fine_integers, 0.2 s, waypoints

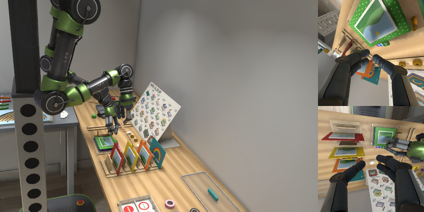R 301 -174 1036, 1 25 -97, -15 96 24, 25, tips 0 -22 146, 12 20 147, -12 21 147. L 301 -42 889, 7 -62 -78, 72 57 -39, 6, tips 0 12 145, 12 -11 146, -12 -11 146. Base. Camera -90 -1306 1629, 42 82 -39, 91 -40 12
30093,-17371,103589,-2319,30759,3885,2493,0,-2159,14555,1151,2039,14672,-1152,2050,14661,30138,-4229,88945,10340,24961,-8246,612,0,1212,14527,1151,-1109,14640,-1151,-1111,14608,0,0,0

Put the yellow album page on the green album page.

30096,-17359,103590,-2319,30763,3894,2513,0,-2165,14551,1151,2052,14667,-1152,2080,14657,31157,-6096,88793,12278,22893,-9119,732,0,1282,14557,1151,-1113,14594,-1152,-1184,14631,-2,2,2
